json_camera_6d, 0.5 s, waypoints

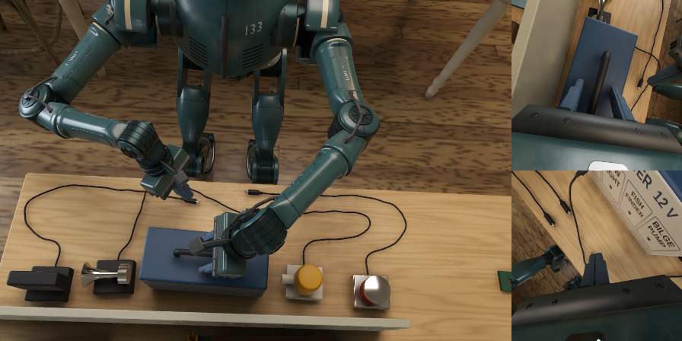R -163 56 927, 32 56 76, -47 80 -39, 0. L -100 171 799, -54 35 77, -1 -91 41, 48. Base. Camera 959, 6 -41 -91
{"right": {"position": [-0.163, 0.056, 0.927], "rotation": [0.824, 0.229, -0.518, -0.465, 0.796, -0.388], "gripper": 0.000}, "left": {"position": [-0.100, 0.171, 0.799], "rotation": [-0.840, -0.213, -0.499, -0.010, -0.914, 0.407], "gripper": 0.048}, "base": [0.000, 0.000, 0.000]}

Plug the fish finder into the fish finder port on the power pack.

{"right": {"position": [-0.195, 0.044, 0.939], "rotation": [0.906, 0.029, -0.423, -0.220, 0.886, -0.408], "gripper": 0.030}, "left": {"position": [-0.103, 0.175, 0.808], "rotation": [-0.846, -0.211, -0.490, -0.004, -0.915, 0.403], "gripper": 0.048}, "base": [0.000, 0.000, 0.000]}
